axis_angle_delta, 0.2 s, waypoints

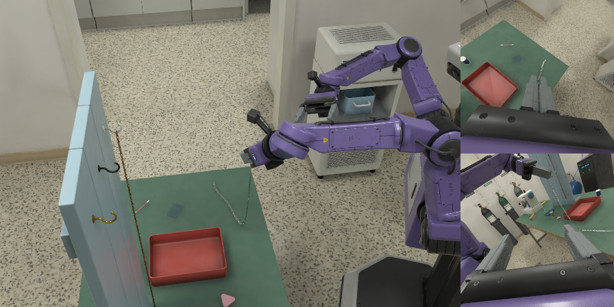R 453 -29 249, 10 99 -7, 93 -12 -34, 94. L 587 266 318, 59 -42 -69, -58 -82 0, 5. Base. Camera 378 1117 1056, 22 -74 -64, -96 -28 -1

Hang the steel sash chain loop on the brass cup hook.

right position: 0.0 0.0 1.0
left position: 0.0 0.0 0.9; gripper: 0.0
